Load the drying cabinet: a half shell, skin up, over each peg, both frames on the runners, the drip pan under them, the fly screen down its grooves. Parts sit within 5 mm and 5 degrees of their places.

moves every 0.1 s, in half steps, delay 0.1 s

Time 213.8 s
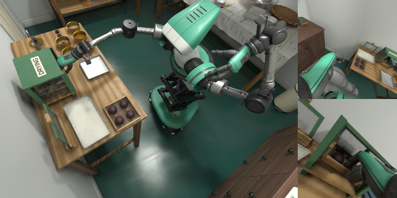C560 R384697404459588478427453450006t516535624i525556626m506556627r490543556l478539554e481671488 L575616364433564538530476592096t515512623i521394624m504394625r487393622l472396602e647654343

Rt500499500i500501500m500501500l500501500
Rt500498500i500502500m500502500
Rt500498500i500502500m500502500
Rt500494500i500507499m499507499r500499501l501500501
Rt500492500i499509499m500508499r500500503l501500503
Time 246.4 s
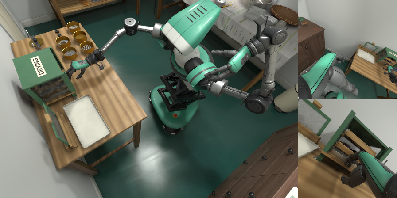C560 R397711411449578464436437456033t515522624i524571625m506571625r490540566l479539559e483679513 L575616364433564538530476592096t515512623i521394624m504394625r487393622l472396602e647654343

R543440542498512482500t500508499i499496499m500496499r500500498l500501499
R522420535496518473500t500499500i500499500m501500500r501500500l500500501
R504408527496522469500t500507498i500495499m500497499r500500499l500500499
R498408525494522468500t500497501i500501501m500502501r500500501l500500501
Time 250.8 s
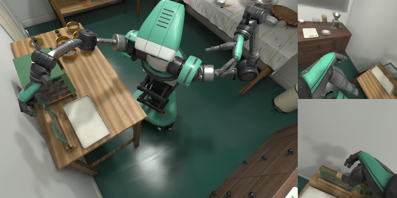C560 R399656322510595470418491444030t515524624i523569626m506569625r490540566l479539560e427649427 L578616367423564492471476593096t515512623i521394624m504394625r487393622l472396602e649654392

R499536497
R499548496
R499550496
R499546497
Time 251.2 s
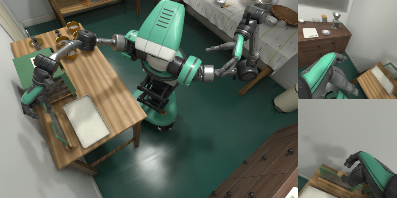C560 R399665321510595470418491444030t515524624i523569626m506569625r490540566l479539560e424653429 L578616367423564492471476593096t515512623i521394624m504394625r487393622l472396602e649654392

R500540500
R499532502
R502530501
R500518500
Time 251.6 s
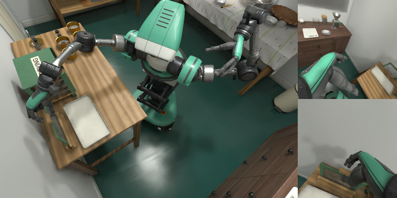C560 R399672321510595470418491444030t515524624i523569626m506569625r490540566l479539560e422656431 L578616367423564492471476593096t515512623i521394624m504394625r487393622l472396602e649654392

R500506500
hold
hold
hold
Rt500502500i500496500m500497500
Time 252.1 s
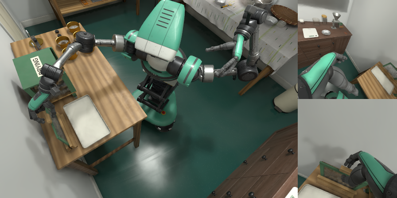C560 R399673321511595470418491444030t515524624i523569626m506569625r490540566l479539560e422656431 L578616367423564492471476593096t515512623i521394624m504394625r487393622l472396602e649654392

Rt500505500i500494500m500495500
Ri500494500m500495500
Rt500504500i500494500m500495500
Rt500504500i500494500m500495500
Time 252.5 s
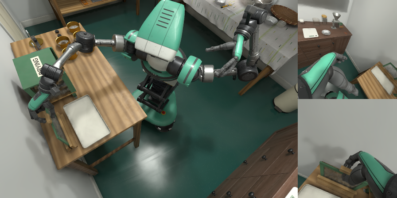C560 R399673321511595470418491444019t515529624i523563626m506564625r490540566l479539560e422656431 L578616367423564492471476593096t515512623i521394624m504394625r487393622l472396602e649654392

Ri500494500m500495500
Rt500504500i500494500m500495500
Rt500499500i500499499m500495500
Rm500494500
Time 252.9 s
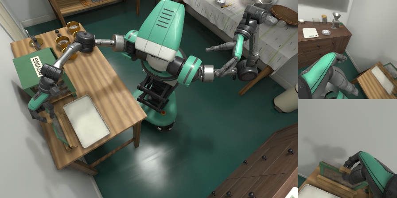C560 R399673321511595470418491444014t515530625i524558626m506559626r490540566l479539560e422656431 L578616367423564492471477593096t515512623i521394624m504394625r487393622l472396602e649654392

Rt500505499i500495499m500498499
Rt501514496i499492498m500497497r500500498l500500498
Rt501520494i498490497m500495496r500500497l501500497
R500496500t502520493i498490496m499493496
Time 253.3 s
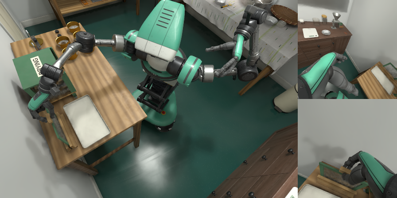C560 R399673321511595470418491444011t515531624i524557626m507557625r490540564l479539558e422656431 L578616367423564492471476593096t515512623i521394624m504394625r487393622l472396602e649654392

R500478500t502519494r500500497l501501497
R500456500i498489496r500500497
R501440503l500500498
R503434503499500502500r500500497l500500498
